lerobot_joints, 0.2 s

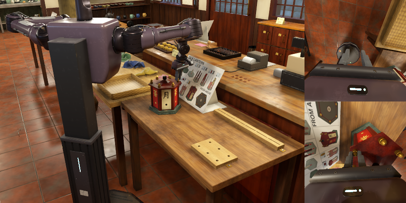R joints 97 52 -114 81 -62 13 -119, 561 -316 206, 10 17 -98, -86 51 0, 14. L joints 123 72 -123 114 -84 9 1, 413 350 294, 0 -1 -100, 78 -63 0, 36. Torso joints 832. Base. Camera -1116 -697 826, 86 29 -41, 30 -95 -4
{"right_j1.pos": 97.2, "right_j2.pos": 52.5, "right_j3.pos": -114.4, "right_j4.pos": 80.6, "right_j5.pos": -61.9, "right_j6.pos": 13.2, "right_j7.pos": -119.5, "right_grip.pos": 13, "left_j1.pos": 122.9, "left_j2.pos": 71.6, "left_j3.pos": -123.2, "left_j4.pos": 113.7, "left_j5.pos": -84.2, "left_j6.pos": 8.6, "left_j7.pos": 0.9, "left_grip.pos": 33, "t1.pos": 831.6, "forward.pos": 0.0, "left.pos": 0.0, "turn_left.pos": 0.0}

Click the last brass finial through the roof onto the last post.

{"right_j1.pos": 97.7, "right_j2.pos": 52.7, "right_j3.pos": -114.3, "right_j4.pos": 81.1, "right_j5.pos": -62.8, "right_j6.pos": 13.2, "right_j7.pos": -119.3, "right_grip.pos": 6, "left_j1.pos": 123.1, "left_j2.pos": 72.0, "left_j3.pos": -123.2, "left_j4.pos": 114.1, "left_j5.pos": -84.4, "left_j6.pos": 8.5, "left_j7.pos": 1.0, "left_grip.pos": 33, "t1.pos": 831.6, "forward.pos": 0.1, "left.pos": -0.1, "turn_left.pos": 0.0}
